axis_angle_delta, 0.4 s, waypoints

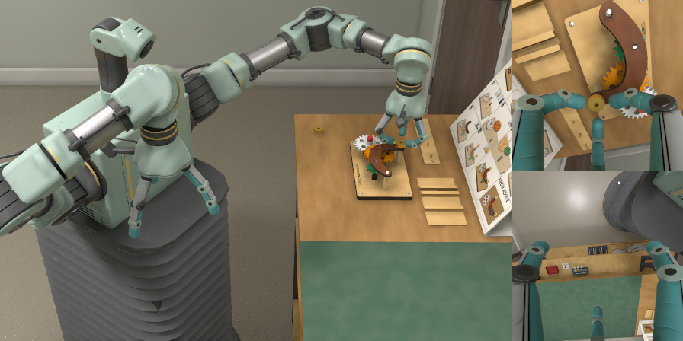R 333 -189 311, 0 0 -100, 0 100 0, 142, tips 0 -82 147, 71 41 147, -71 41 147. L 451 511 80, 0 0 -100, -66 -76 0, 35, tips 0 26 133, 22 -13 132, -22 -12 132. Base. Camera 1037 -872 1163, -47 63 -63, 81 59 -1

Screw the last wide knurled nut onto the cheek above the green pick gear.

right position: 0.0 0.0 0.0; rotation: 0.72 -0.70 -0.02 0.1
left position: -6.9 0.4 0.8; rotation: 0.01 0.00 1.00 43.0; gripper: 3.5; thumb: 0.0 0.0 0.0; index: 0.0 0.0 0.0; middle: 0.1 0.0 0.0
base: 0.0 0.0 0.0
